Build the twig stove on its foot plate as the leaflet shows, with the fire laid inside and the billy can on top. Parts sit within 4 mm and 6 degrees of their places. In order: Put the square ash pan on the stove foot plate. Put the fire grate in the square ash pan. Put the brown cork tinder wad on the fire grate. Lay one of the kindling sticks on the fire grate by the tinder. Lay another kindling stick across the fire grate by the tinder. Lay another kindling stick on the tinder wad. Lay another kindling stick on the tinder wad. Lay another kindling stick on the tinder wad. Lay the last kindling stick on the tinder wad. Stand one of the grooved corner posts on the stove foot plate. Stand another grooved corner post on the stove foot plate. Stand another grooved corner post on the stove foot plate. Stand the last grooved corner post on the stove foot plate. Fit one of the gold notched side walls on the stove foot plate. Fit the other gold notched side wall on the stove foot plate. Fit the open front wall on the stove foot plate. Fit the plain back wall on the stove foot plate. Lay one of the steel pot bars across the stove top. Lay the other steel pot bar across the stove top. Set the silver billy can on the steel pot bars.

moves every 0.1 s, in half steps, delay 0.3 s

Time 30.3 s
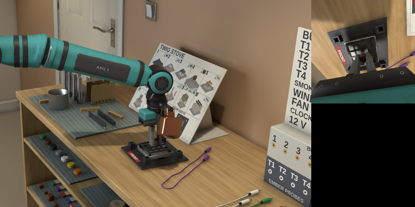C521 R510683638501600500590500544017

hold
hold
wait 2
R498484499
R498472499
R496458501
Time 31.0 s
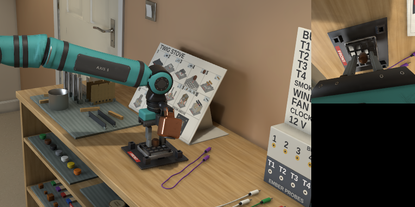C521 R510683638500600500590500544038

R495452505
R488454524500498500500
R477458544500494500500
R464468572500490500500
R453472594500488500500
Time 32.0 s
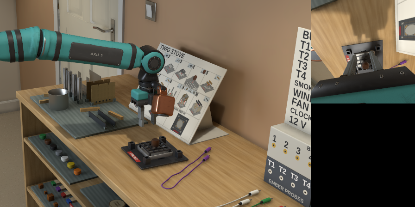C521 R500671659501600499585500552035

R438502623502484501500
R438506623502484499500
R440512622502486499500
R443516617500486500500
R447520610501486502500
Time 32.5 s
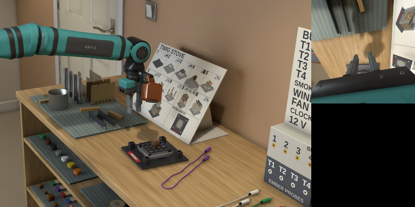C521 R488671684501600499579500562028

R455524591502488501500
R465528570502492501500
R477530544
R487526522
R494516508502498499500
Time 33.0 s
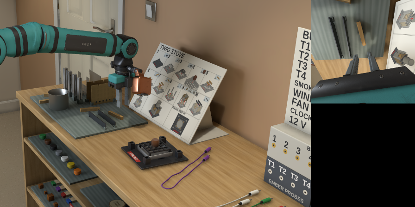C521 R477676706500600499573500569028

hold
hold
hold
hold
hold
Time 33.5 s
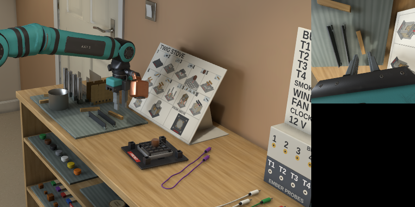C521 R476680709500600500572500570028

R499500498
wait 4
R498508501
R498520501
R498534501
R498540501
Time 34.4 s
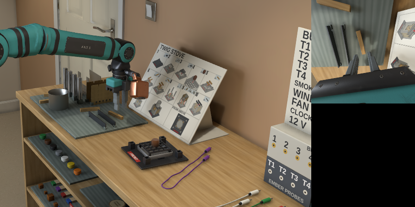C521 R476680709500600500572500570028

R498538501
R500530500
R499522498
R499514498
R498508499
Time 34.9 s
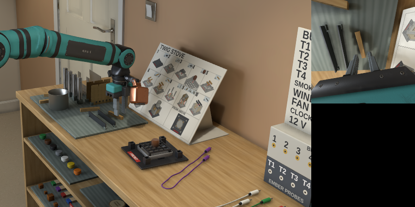C521 R476686709500600500572500570028

hold
hold
hold
R499498498500500500472
hold
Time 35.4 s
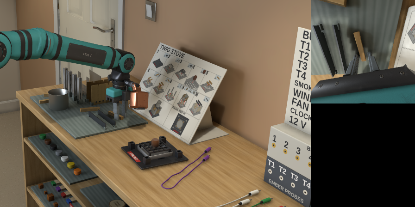C521 R476690709500600500572500570028

hold
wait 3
R498488501
R499478498
R503466489
R510460476500502500500
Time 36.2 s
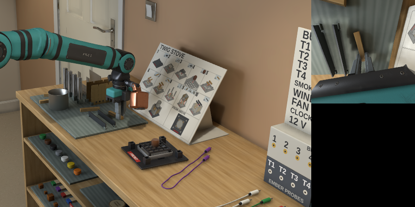C521 R476690709500600500572500570012

R524456452500506500500
R539454429500510500500
R553456405500512500500
R561458390498512501500
R565464382498514501500
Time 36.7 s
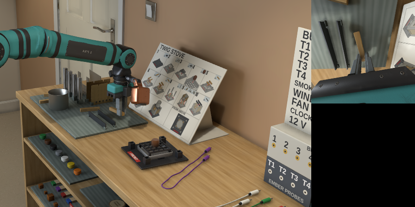C521 R479683704500600500573500568012

R567470380498514501500
R568474378499514498500
R568478378499514498500
R567480376498514499500
R567484376498516499500
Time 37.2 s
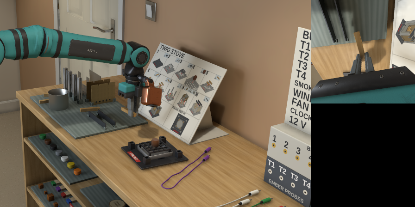C521 R492676681499600500579500561012

R567488376498516499500
R568492378499516498500
R564498385498514501500
R558506395498512501500
R547516414498510499500
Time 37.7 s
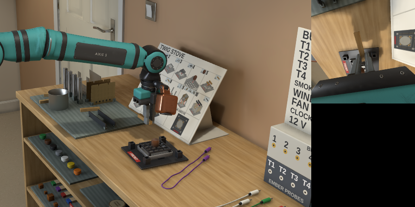C521 R506673658500600500585500553012

R536520434
R520522459499504498500
R509522479
R502516491
hold
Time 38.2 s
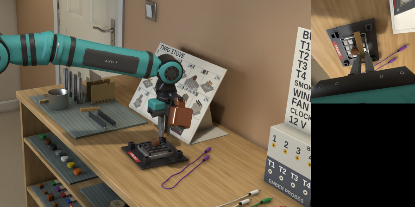C521 R518675638500600500589500545012

hold
hold
hold
hold
R496498501
hold
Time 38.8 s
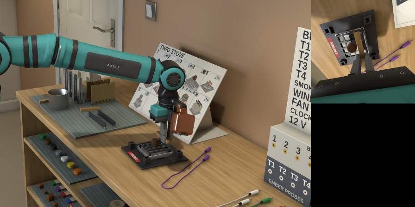C521 R519678635500600500589500545012

hold
R496496501
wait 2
R498506501
R500514500499502498500
R500522500
R498522499
R498518499
R498514499
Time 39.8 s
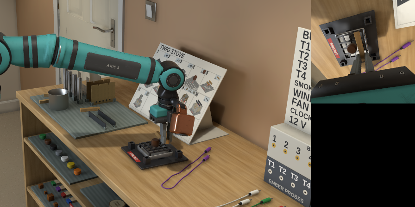C521 R519679635500600500590500545012

hold
hold
hold
hold
R496498501500500500510
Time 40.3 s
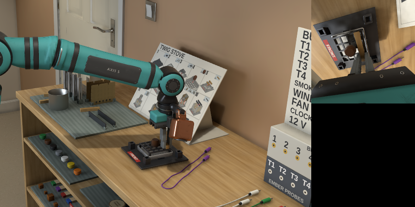C521 R519684635501600500590500544012

R496498501500500500508
hold
R498496499
R498490499
R498478499
R495466504500498500500
